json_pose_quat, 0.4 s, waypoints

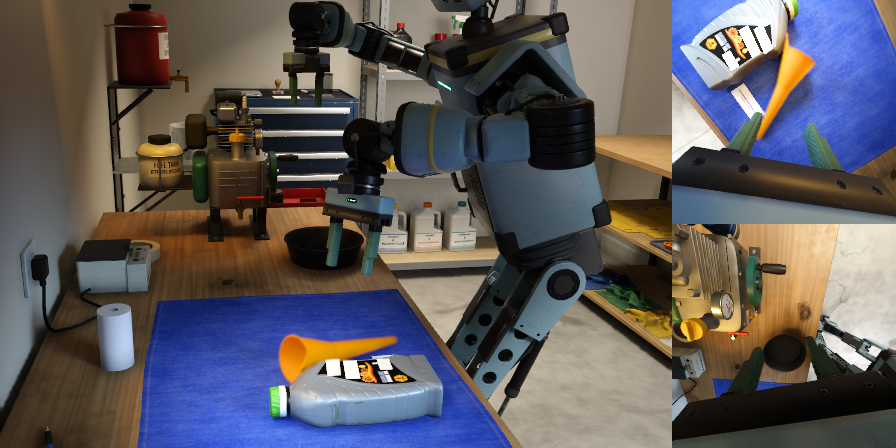R 460 -216 1140, 0 0 -100, -89 -46 0, 58. L 369 480 951, 14 20 -97, 81 -58 0, 60. Base. Camera 423 1595 1353, -3 -96 -29, -100 2 2
{"right": {"position": [0.460, -0.216, 1.140], "rotation": [0.001, -0.854, 0.520, 0.002], "gripper": 0.058}, "left": {"position": [0.369, 0.480, 0.951], "rotation": [0.059, -0.882, -0.454, -0.110], "gripper": 0.060}, "base": [0.000, 0.000, 0.000]}

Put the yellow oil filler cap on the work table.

{"right": {"position": [0.460, -0.217, 1.140]}, "left": {"position": [0.370, 0.479, 0.951]}, "base": [-0.001, 0.017, -0.007]}
